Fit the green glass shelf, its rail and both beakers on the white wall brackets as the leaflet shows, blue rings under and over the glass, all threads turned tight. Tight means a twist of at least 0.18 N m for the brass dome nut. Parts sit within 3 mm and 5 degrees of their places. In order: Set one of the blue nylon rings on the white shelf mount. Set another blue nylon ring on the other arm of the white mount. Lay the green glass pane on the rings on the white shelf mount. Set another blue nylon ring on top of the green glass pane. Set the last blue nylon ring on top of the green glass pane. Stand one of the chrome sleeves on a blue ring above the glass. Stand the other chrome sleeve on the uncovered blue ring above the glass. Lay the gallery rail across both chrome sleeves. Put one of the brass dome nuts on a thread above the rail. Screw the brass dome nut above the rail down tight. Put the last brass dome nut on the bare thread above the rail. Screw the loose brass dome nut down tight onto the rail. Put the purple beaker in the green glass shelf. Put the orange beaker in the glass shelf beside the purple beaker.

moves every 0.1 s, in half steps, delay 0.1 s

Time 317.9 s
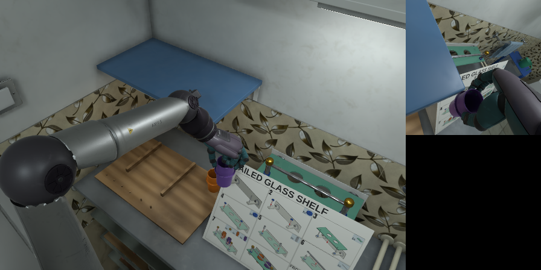C543 R517661397500600500600500497041t515518624i524574625m506575625r490542556l478541551e440586324

R633438498501514498500
R638458504501514498500
R643474508500512500500
R644494512500510500500
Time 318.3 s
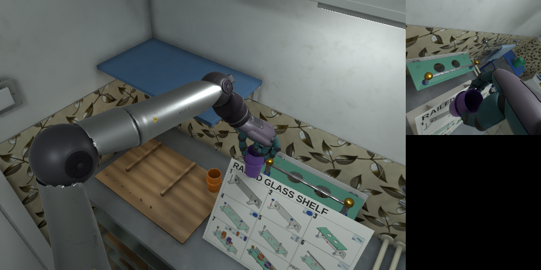C543 R537652398500600500599500489041t515518624i524574625m506575625r490542556l478541551e445589334

R645508515
R642524516
R640536516
R638548517501498498500
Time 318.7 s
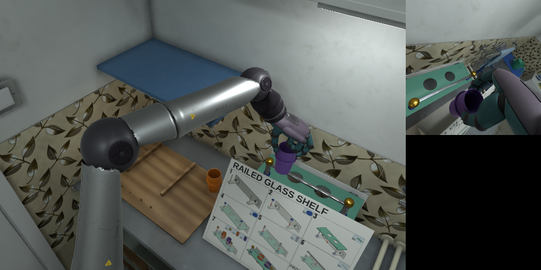C543 R559653401500600499599500485041t515518624i524574625m506575625r490542556l478541551e458597347

R635558518503494499500
R631566519503490499500
R625572517503488499500i498493499m500493499r500501500
R618582514503486499500
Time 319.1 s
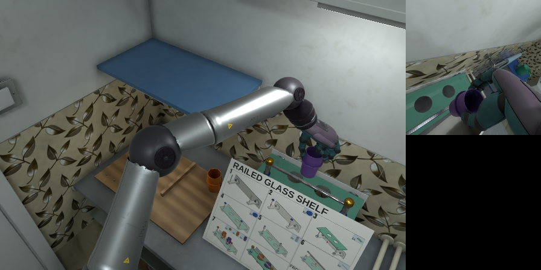C543 R580662404500600499599500488041t515518624i524574625m506575625r490542556l478541551e475608355

R606590512501486498500
R575596508501488498500
R542594506
R516576503
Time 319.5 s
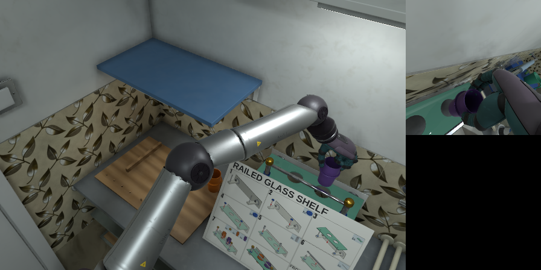C543 R595676406500600499600500495041t515518624i523574626m506575626r490543556l478541551e491621357

R502554501
R498530499
R499516497
Rt500515497
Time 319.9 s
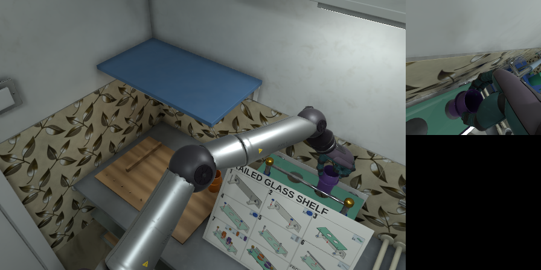C543 R596684406500600500600500496041t515518624i523574626m506575626r490543556l478541551e492625359

hold
hold
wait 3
R496498499
hold
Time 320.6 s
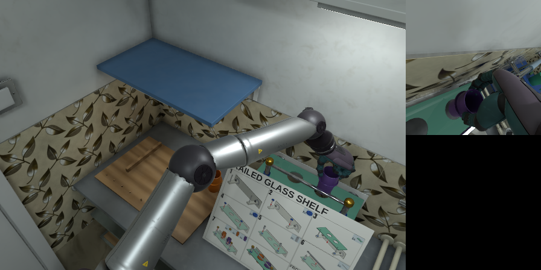C543 R596685406500600500600500496041t515518624i523574626m506575626r490543556l478541551e492625359

hold
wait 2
R499504497
R501512498
R501530498
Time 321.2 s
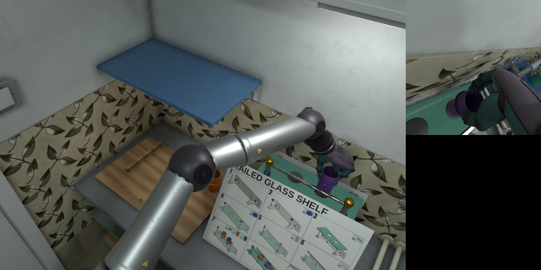C543 R596685406500600500600500496041t515518624i523574626m506575626r490543556l478541551e492624359

R499544497
R499556497
R499558497
R499552497
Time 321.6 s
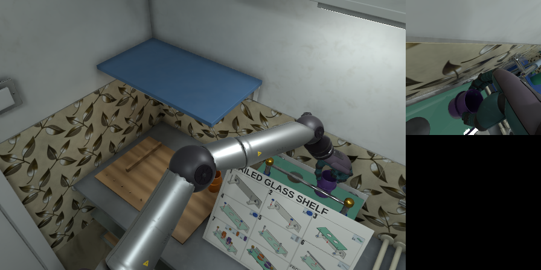C543 R596691406500600500600500496041t515518624i523574626m506575626r490543556l478541551e492626360

R499542497
R499526497
hold
hold
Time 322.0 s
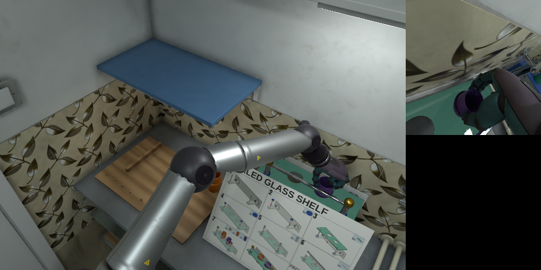C543 R596698406500600500600500496041t515518624i523574626m506575626r490543556l478541551e493628361

hold
hold
hold
R499502497
R499504497
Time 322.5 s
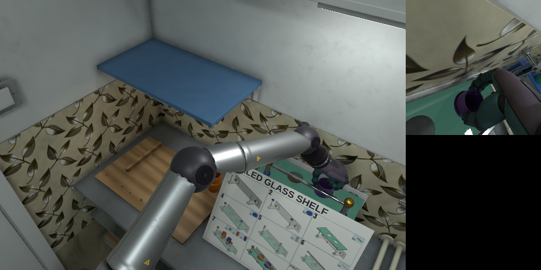C543 R596699406500600500600500496041t515518624i523574626m506575626r490543556l478541551e493628361

R499508497
R499508497
R499510497
R499508497
